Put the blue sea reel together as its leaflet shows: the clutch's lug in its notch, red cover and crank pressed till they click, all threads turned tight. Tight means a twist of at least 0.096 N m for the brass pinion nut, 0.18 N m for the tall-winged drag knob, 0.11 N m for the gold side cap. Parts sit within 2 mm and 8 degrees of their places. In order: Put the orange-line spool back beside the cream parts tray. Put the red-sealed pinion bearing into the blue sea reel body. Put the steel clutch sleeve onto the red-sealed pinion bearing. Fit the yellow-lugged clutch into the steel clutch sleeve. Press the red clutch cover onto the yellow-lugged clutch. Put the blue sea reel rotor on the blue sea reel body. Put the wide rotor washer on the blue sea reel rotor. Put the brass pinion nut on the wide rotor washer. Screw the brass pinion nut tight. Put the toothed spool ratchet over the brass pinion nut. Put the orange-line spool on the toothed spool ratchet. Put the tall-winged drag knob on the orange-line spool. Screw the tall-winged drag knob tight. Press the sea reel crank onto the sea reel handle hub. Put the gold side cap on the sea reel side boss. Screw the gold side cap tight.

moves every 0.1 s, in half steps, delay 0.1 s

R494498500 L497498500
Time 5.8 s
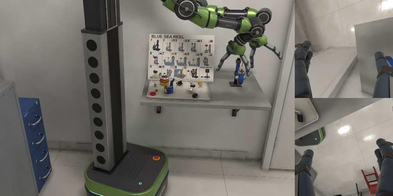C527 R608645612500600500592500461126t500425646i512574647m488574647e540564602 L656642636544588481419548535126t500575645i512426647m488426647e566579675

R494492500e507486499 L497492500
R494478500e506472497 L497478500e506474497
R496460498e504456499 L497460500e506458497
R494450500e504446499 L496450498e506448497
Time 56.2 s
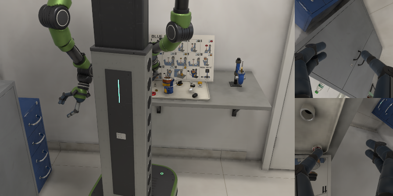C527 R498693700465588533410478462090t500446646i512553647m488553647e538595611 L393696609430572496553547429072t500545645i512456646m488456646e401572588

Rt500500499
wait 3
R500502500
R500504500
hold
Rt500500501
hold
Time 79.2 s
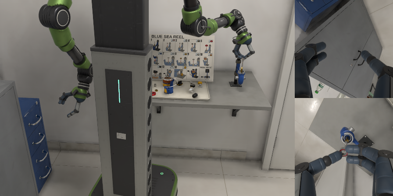C527 R636650666508599491437512576006t500488629i512511630m488511630e557591627 L393696609430571496552547429072t500545645i512456646m488456646e401572588

R500530500
R497534500
R497534500
R500530500
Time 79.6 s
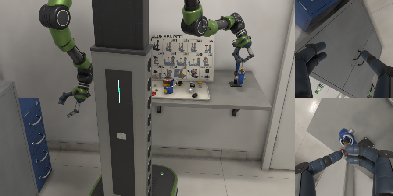C527 R636655666508599491437512576006t500488629i512511630m488511630e558591627 L393696609430571496552547429072t500545645i512456646m488456646e401572588

R500526500
R500522500
R500518500
R499514499
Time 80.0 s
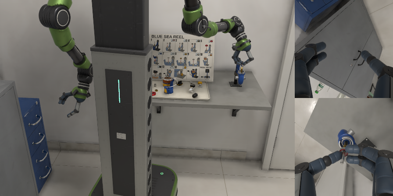C527 R637659667508599491437512576006t500488629i512511630m488511630e558591628 L393696609430571496552547429072t500545645i512456646m488456646e401572588

R499512499
R499510499
R499510499
R500510500
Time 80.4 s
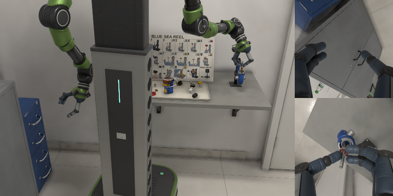C527 R636661666508599491437512577006t500488629i512511630m488511630e559591628 L393696609430571496552547429072t500545645i512456646m488456646e401572588

R500508500t500503498i500497499m500499501
R500506500
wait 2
R500502500t500502499i500499499
R500498500t500501500i500500501m500500499
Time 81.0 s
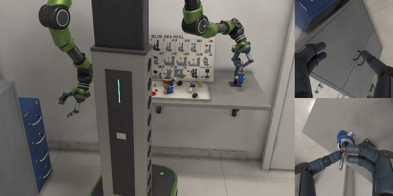C527 R636662667508599491437512576006t500488629i512512630m488511631e559591628 L393696609430572496553547429072t500545645i512456646m488456646e401572588

Rt500498500i500502500m500502500
Rt500497500i500503500m500503500
Rt500495500i500504500m500505500
Rt500495500i500505500m500505500
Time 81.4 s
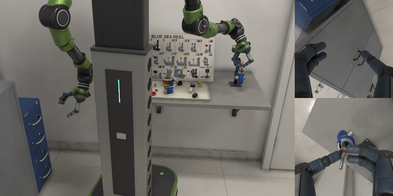C527 R637662667508599491437512576010t500486629i512514630m488513631e559591628 L393696609430571496552547429072t500545645i512456646m488456646e401572588

R499498499m500504500
hold
hold
hold
R500482500m500499499
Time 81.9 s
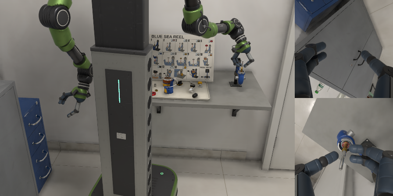C527 R636661666508599491437512576019t500481629i512518630m488518631e559591628 L393696609430571496552547429072t500545645i512456646m488456646e401572588

R500460500i500499500
R497432500500498500500m500499500
R484416501500492500500
R442428510500474500500
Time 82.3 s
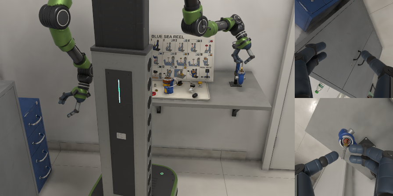C527 R636652667508599491436512576018t500481629i512517630m488517631e557591627 L393696609430571496552547429072t500545645i512456646m488456646e401572588

R393454517501456501500
R356484524500438503500
R342502526501426504500
R339516526501418504500
